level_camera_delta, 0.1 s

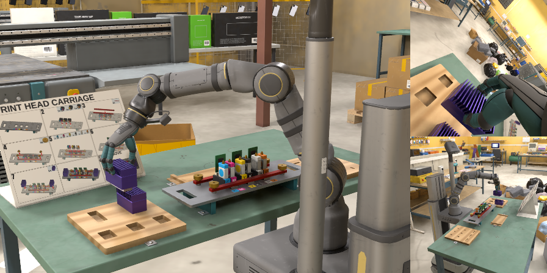R -217 422 1264, -1 100 0, -82 0 -57, 38, tips 13 15 104, 21 65 106, 6 65 105. Base. Camera 1390, 0 26 97, 100 1 0

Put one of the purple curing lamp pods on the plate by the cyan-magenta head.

R575498501500500499485t503532489i498482496m499483495
